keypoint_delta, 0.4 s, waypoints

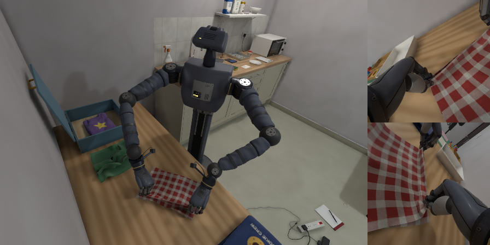R -117 851 485, -6 99 -16, 68 -8 -72, 0, tips 13 46 123, 22 51 126, 3 49 127, -12 47 122, -28 49 109. L 112 851 406, -15 98 -11, 51 17 84, 0, tips 15 -43 124, 22 -51 126, 5 -47 125, -13 -46 122, -28 -49 109. Base. Camera 1690, 5 62 78, 100 -9 0

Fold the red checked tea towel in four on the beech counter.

R498501500501501499501500499t508537476i496473486m503485490r500500500l500501500 L501502500502501502497499494t507459474i496527485m500512493r500499500l500500500 B500500500
